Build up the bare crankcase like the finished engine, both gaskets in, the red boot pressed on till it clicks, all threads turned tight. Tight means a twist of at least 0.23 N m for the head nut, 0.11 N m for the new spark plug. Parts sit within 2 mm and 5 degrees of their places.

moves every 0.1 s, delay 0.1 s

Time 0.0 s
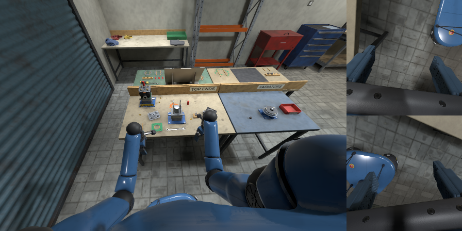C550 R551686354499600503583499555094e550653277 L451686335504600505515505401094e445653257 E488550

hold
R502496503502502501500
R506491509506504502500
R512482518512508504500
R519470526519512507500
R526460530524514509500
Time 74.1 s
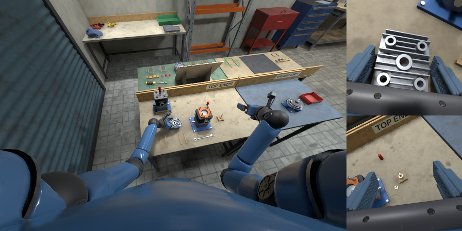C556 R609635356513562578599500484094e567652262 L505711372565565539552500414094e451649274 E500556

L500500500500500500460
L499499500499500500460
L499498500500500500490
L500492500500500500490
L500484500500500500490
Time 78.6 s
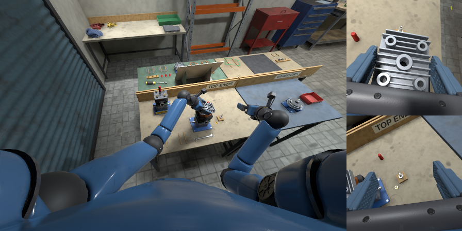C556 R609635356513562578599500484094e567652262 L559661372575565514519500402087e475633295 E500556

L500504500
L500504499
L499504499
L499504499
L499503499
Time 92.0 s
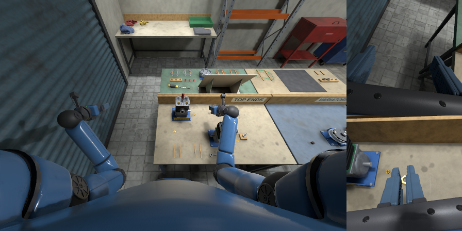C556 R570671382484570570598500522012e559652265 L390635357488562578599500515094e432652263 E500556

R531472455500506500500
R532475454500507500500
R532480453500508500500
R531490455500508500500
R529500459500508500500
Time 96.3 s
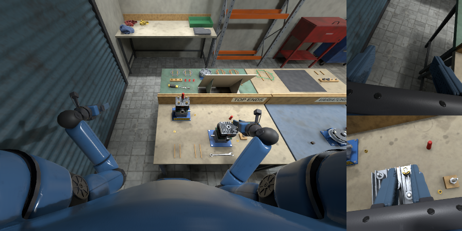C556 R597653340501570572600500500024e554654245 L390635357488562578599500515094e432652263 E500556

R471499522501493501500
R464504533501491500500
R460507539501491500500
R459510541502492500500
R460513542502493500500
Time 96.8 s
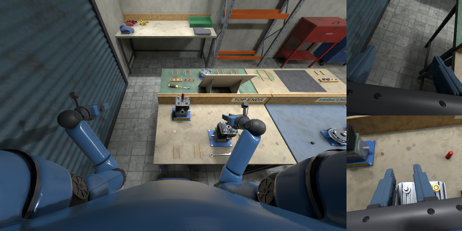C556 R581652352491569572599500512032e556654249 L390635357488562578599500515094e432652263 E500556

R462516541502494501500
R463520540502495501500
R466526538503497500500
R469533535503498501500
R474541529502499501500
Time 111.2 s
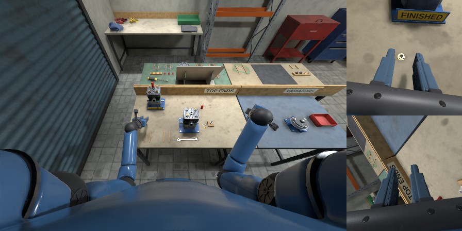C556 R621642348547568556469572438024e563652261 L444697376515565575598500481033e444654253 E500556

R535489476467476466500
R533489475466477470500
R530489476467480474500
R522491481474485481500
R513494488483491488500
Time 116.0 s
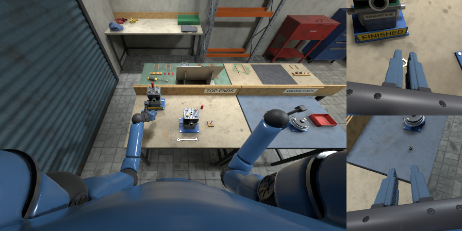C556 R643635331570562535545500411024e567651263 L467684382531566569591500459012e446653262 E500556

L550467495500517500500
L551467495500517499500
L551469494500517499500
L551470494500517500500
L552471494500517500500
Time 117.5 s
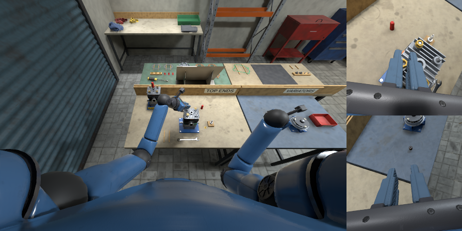C556 R643635331570562535545500411024e567651263 L526658375566565537549499413012e460645282 E500556

L500500500
L499502500500501501500
L499503500
L500503500
L500504499
L500505499
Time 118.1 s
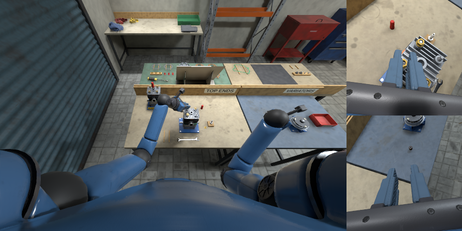C556 R643635331570562535545500411024e567651263 L526659375566566536549500413012e460645283 E500556

L500504500
L500503500
L500502500
hold
hold
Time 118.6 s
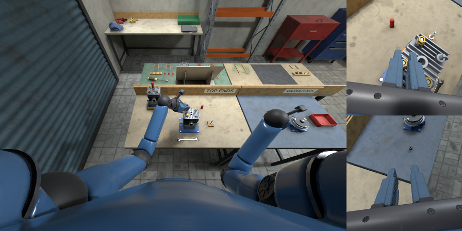C556 R643635331570562535545500411024e567651263 L526661375566566536549500413012e460645282 E500556

L499501500500500500512
hold
hold
hold
hold
L500499500
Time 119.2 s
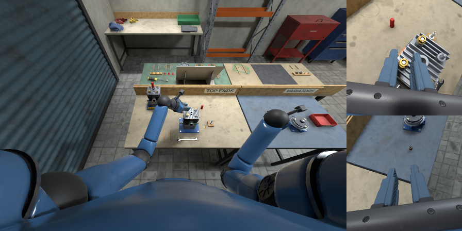C556 R643635331570562535545500411024e567651262 L526662375566566536549499413024e460645282 E500556

R497503501500499499508 L498496498
R490508503500498500500 L493490495
R479516505500495500500 L486484492
R467524509500492500500 L479477489
R458532512500490500500 L468476488500497500500
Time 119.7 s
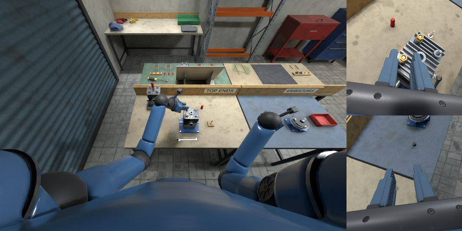C556 R636640333568562539550499413032e563653259 L521656372566566536549500413024e458646281 E500556

R453535514500489501500 L456479489500493500500
R451537514500488501500 L447483490500490499500
R452538515500488501500 L442486492501487499500
R452538515500487501500 L440489493501485500500
R452538514500486501500 L439491493500484500500
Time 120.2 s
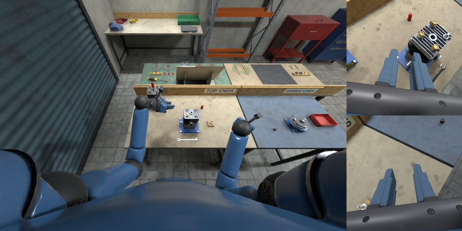C556 R611660342558563552567500426032e553655243 L495646367559565548564500423024e451650273 E500556

R452538514499486501500 L437492494500483499500
R451538515499487501500 L436492495500482499500
R451538515500487501500 L436493495500481500500
R451538514500486501500 L436493495501481500500
R453537514500486501500 L436493495501481500500
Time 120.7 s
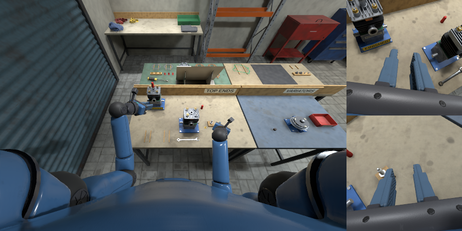C556 R584681350542564564584500445032e552654233 L460642364540564565585499448024e444652263 E500556

R455535513499487500500 L435494495501480500500
R463528511499490500500 L435494495501479500500
R475519508500493501500 L435494494501480500500
R486510505500495501500 L434494494500480501500
R494504502 L434494494500480501500
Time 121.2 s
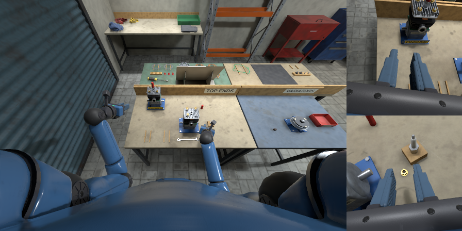C556 R564697355529564571592500462032e554654234 L424638361514562577598499482024e440653259 E500556

L436494493501482500500
L440494493501483500500
L450495495500486501500
L465496497500491501500
L480498498500495500500
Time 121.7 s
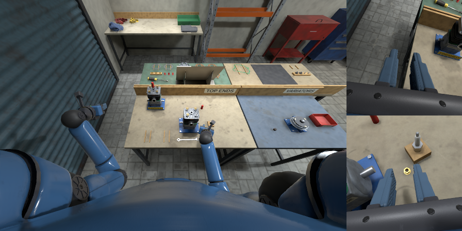C556 R564697356528565571593500463032e554654235 L393635357491562578599500512024e433652262 E500556

hold
hold
hold
L500500500
R500500500
R501504502502499500500
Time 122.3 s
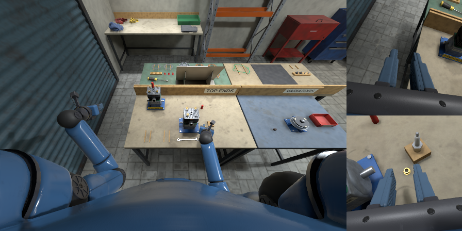C556 R563697356528565571593500463032e554654235 L390635357489562578599500515024e432652263 E500556

R503509505503498499500
R505516509504498498500
R506520513505497498500
R505520512
R504516510502499500500
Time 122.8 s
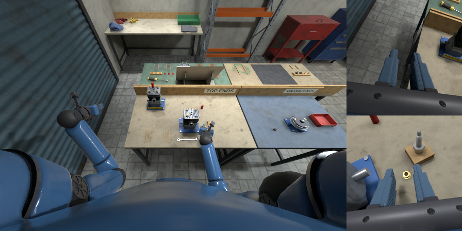C556 R565704360527560576594500466032e553654237 L390635357489562578599500515024e432652263 E500556

R503512508
R502510505
R501505503
hold
hold
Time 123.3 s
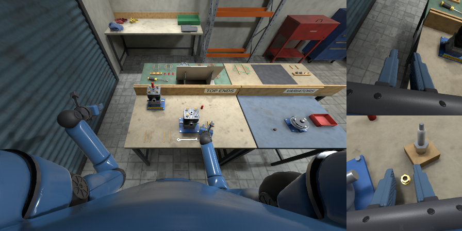C556 R567710364527558577594500467032e553654241 L390635357489562578599500515024e432651263 E500556

hold
R500499500500500500476
hold
hold
hold
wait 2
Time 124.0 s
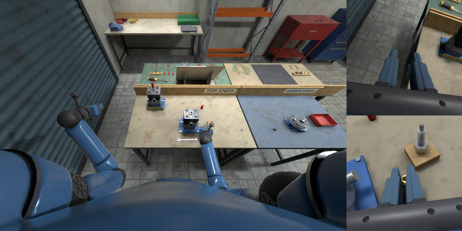C556 R567710364527558577594500467012e553654241 L390635357489562578599500515024e432652263 E500556

R500496500500500500496
R500490500
R500480497
R501471492500501500500
R500462485500503500500
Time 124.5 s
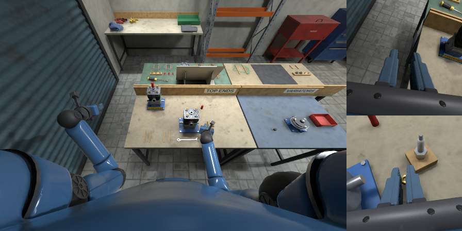C556 R567704363527558577594500467012e553654240 L390635357489562578599500515024e432652263 E500556

R498455477500504500500
R494451475500504500500
R488450476500503500500
R483449480
R479450485
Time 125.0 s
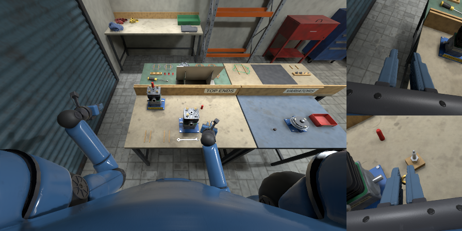C556 R563678351531559575592500462012e555653229 L390635357489562578599500515024e432652263 E500556

R475452492500499500500
R470453500500498500500
R467460509500497500500
R468471520500497500500
R473487528500497500500
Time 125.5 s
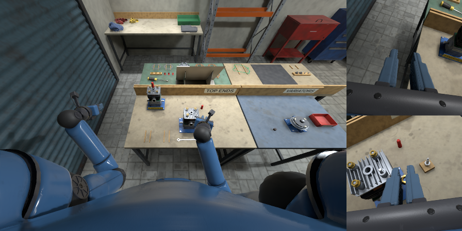C556 R548654350529558576594500465012e556654236 L390635357489562578599500515024e432652263 E500556

R480504531500499500500
R488513525
R495515515
R500512506
hold
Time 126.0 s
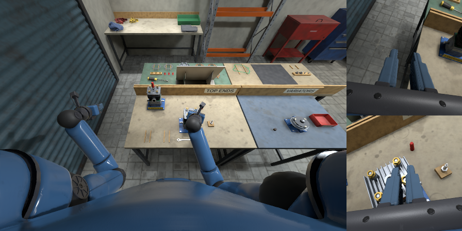C556 R540657362528558576594500466012e551654249 L390635357489562578599500515024e432651263 E500556

hold
hold
hold
R499501501500501500500
hold
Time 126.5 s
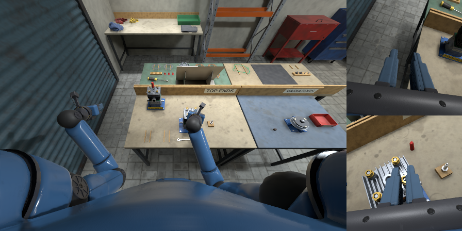C556 R540658362528558576594500466012e551654249 L390635357489562578599500515024e432651263 E500556

R500502501
R500504500
R500504500
R500504499
R500500500500500500500
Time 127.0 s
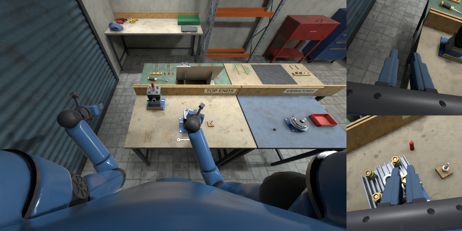C556 R540659363528558577594501465012e551654249 L390635357489562578599500515024e432652263 E500556

hold
hold
hold
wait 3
R500498500
R500496500
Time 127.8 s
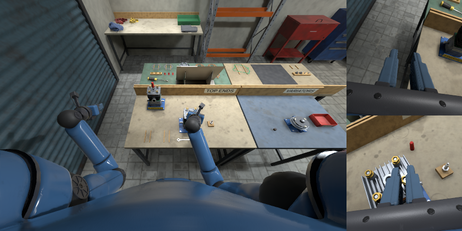C556 R540659363528558577594501465012e551654249 L390635357489562578599500515024e432652263 E500556

hold
hold
R500499500
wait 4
R501499499
hold
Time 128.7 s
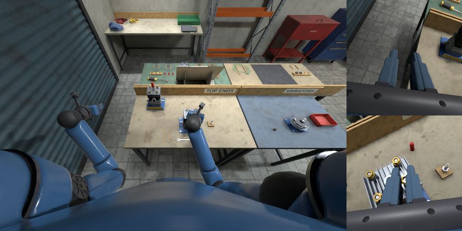C556 R540658363528558577594501465012e551654249 L390635357489562578599500515024e432651263 E500556

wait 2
R500501500
R500502500
R500503499499500500500
R500504499
R500504500
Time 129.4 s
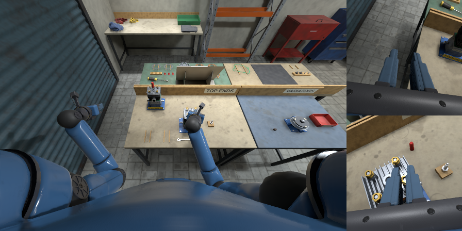C556 R540659363528558576594501465012e551654249 L390635357489562578599500515024e432652263 E500556

R501504500
R501504500
R500503500
R500502500
hold
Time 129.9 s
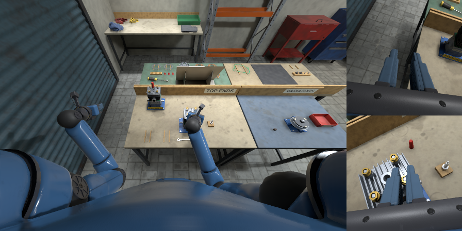C556 R540661363528559576594500465012e551654248 L390635357489562578599500515024e432651263 E500556

hold
R500501500500500500512
hold
hold
hold
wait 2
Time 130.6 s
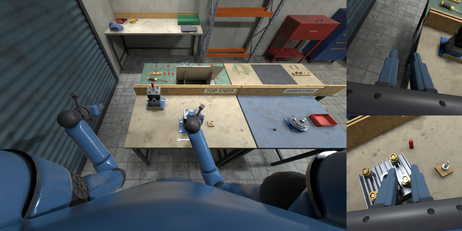C556 R540661363528558576594500465024e551654248 L390635357489562578599500515024e432652263 E500556

R499497497 L503501503499501500495
R497492491 L507504510498503500500
R494486484 L515509521496505499500
R492480478 L525514532493509499500
R495481480502505507500 L534517539491511500500
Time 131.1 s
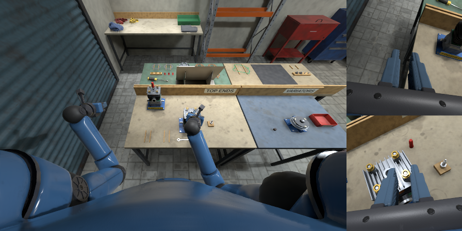C556 R539658359528558576594501465024e552654247 L394637362492565576599499510019e431651266 E500556

R502488490504513517500 L541517540491512500500
R510494498506521527500 L546516539490513500500
R515498503509528535500 L550514536490513501500
R518499506510532540500 L553513532491513501500
R519499507511534541500 L554512528491513501500
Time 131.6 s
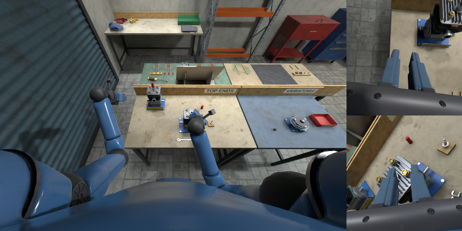C556 R542652354527562573565545438024e552654246 L420647385510579561599500485019e433645283 E500556

R519500506511535540500 L556510524491513502500
R519500506510534539500 L558508520491512503500
R520499507511535539500 L559507516491512503500
R521499507511536539500 L560506512491513503500
R522499506511536539500 L561505508492513504500
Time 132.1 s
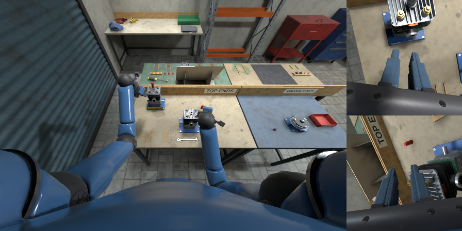C556 R553652358525567570470574440024e552654250 L452653397518589542592500461019e442636299 E500556

R522498505511536539500 L562504504492512504500
R521497504511536539500 L562503500492512504500
R521496504511536538500 L561501497493512504500
R522496504510536538500 L560500493493512505500
R523496503510536538500 L560499488493513506500
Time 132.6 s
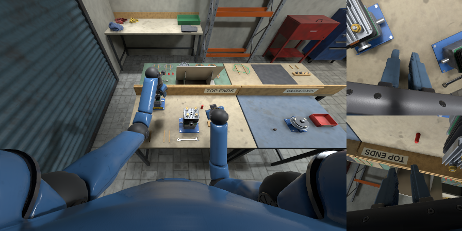C556 R565651361521570569405530499024e553654254 L486655397518595524581500441019e458626309 E500556

R523495502511536538500 L560498484493513506500
R523495502511536538500 L559497481494512506500
R523493501510537538500 L557496478494512506500
R523493500510537538500 L555495475494512506500
R524492500510536538500 L552494472495512506500
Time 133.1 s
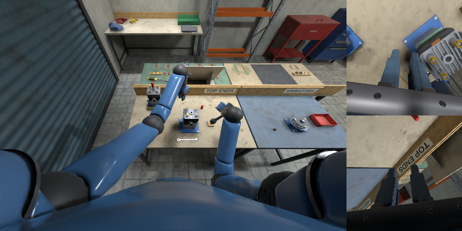C556 R578648362518570569432458560024e555653257 L518653387510599508564500423019e477615312 E500556

R524492499510536539500 L548493470495511506500
R523492498510536539500 L539494474496509505500
R523491497510536539500 L526496482497506504500
R523490496510536539500 L513498490498504502500
R523490496510535539500 L504498496
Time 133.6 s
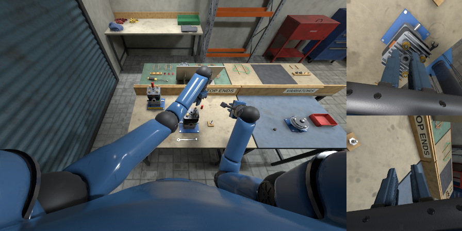C556 R591643361514568572526427563024e559653260 L539651374500600500550500414019e492605310 E500556

R523489495510535539500
R524489494510535540500
R524489493510534539500
R523489492509532538500
R518490493508526532500
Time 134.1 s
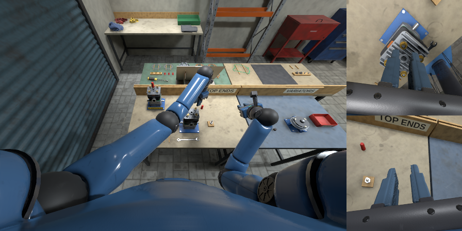C556 R604637358513564576595470509024e564652262 L540651373500600499550499413019e493604310 E500556

R512493495505518523500
R507496497503511513500
hold
R500499499
R499499499500500500500
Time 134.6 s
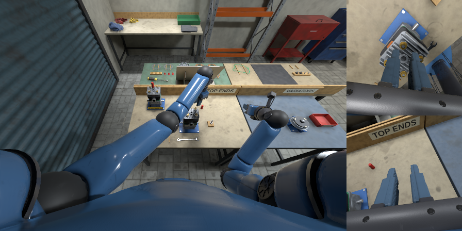C556 R609635356513562578599500484024e567652262 L540651374500600499550499413019e493604310 E500556

hold
R500500500
hold
hold
L500500500
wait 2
L500507500
L500516500
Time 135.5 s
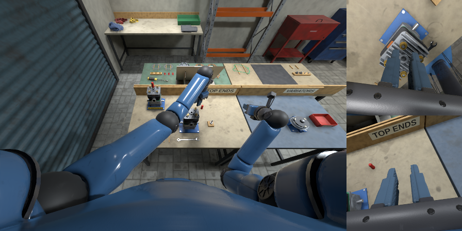C556 R609635356513562578599500484024e567652262 L540651374500600499550499413019e493604310 E500556

L500522500501500500500
L499523500
L499519500
L500514500500500500490
L500508500
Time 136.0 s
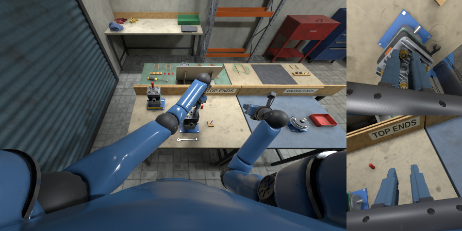C556 R609635356513562578599500484024e566652262 L540661374500600500550500413019e492606309 E500556

hold
hold
hold
hold
hold
hold
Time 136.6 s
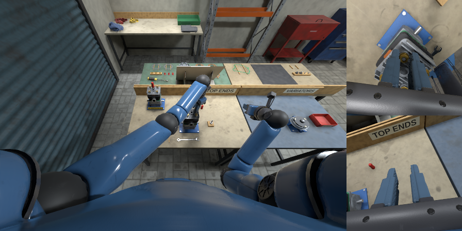C556 R609635356513562578599500484024e567652262 L540664374500600500550500413019e493606309 E500556

hold
hold
L501499499500504500500
L501499499500524500500
L501499499500546500500
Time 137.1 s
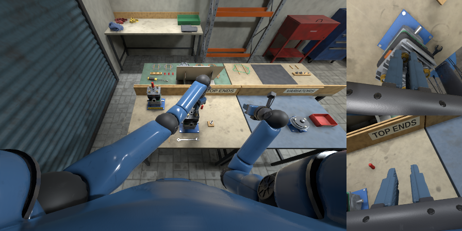C556 R609635356513562578599500484024e567652262 L540663374500600500543500410012e493606309 E500556

L500499499500555500500
L500499499500556500500
L500499499500556500500
L501499499500556500500
L501499499500556500500
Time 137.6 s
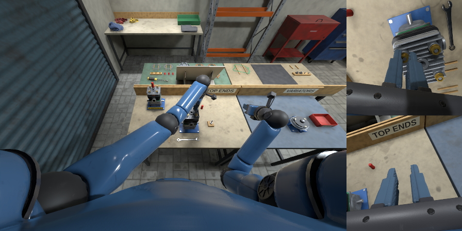C556 R609635356513562578599500484024e567652262 L540664374500600500444500417012e492607309 E500556

L501499499500557500500
L501499499500557500500
L501499500500556500500
L501499500500556500500
L501499500500556500500
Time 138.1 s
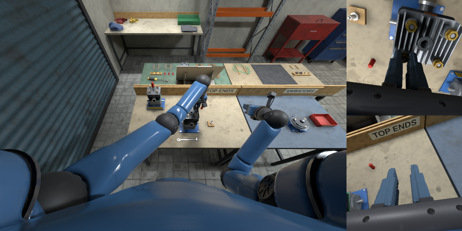C556 R609635356513562578599500484024e567652262 L540664374500600500400500499012e493606309 E500556

L501499500500556500500
L501499499500556500500
L501499499500557500500
L501499499500557500500
L501499499500556500500
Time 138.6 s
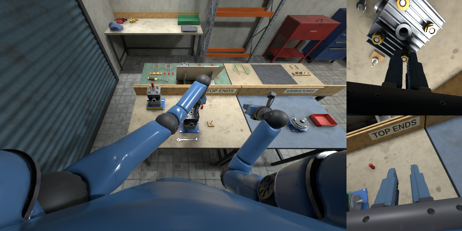C556 R609635356513562578599500484024e567652262 L540664374500600500462500592012e493606309 E500556

L501499499500556500500
L501499499500556500500
L501499499500556500500
L501498499500557500500
L501498499500556500500
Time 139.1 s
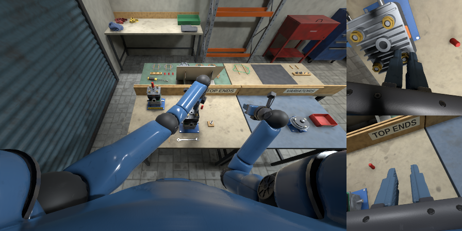C556 R609635356513562578599500484024e567652262 L540664374500600500563500578012e493606309 E500556

L501498499500556500500
L501498499500557500500
L501498499500556500500
L501498499500552499510
L501498499500533499507
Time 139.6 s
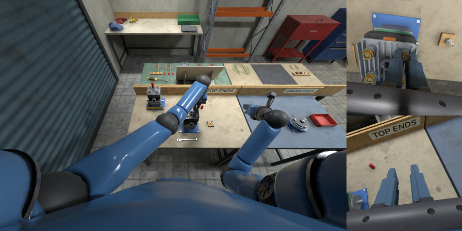C556 R609635356513562578599500484024e567652262 L540664374500600500598501482012e493606309 E500556

hold
hold
L501498499500500500500
hold
L499500500500496500500
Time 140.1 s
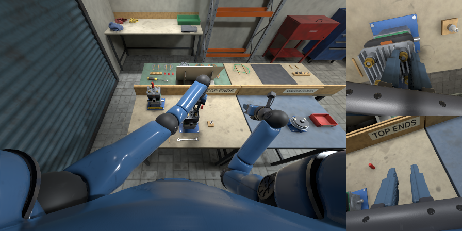C556 R609635356513562578599500484024e566652262 L540663374500600500593500463019e493606309 E500556

L499500501500475500500
L499500500500454500500
L500500500500445500500
L500500499500443500500
L500499500500443500500
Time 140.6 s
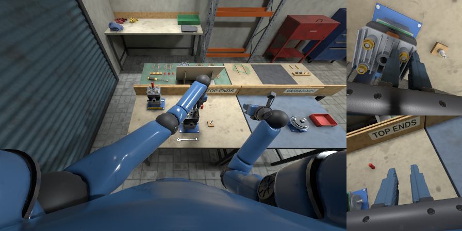C556 R609635356513562578599500484024e567652262 L540663374500600500595500531019e493606309 E500556

L500500500500443500500
L500500500500443500500
L500500500500443500500
L500499500500443500500
L500499499500443500500
